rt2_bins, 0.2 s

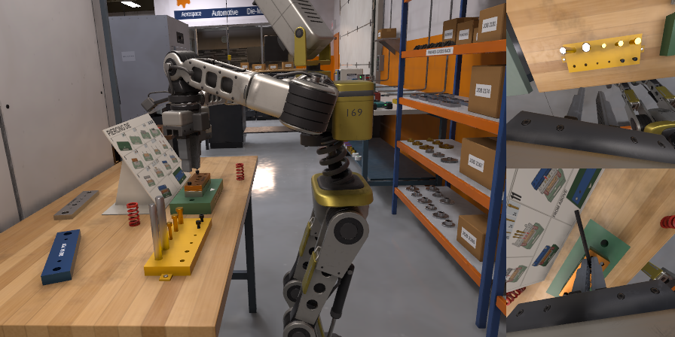R 436 -78 983, 6 -6 -100, -69 -73 0, 5. L 335 385 1083, 0 0 -100, -34 -94 0, 23. Base. Camera 128 1194 1283, 8 -96 -25, -100 -8 -4

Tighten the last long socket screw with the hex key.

0 128 127 126 128 128 128 255 128 128 128 128 128 128 203 128 128 128
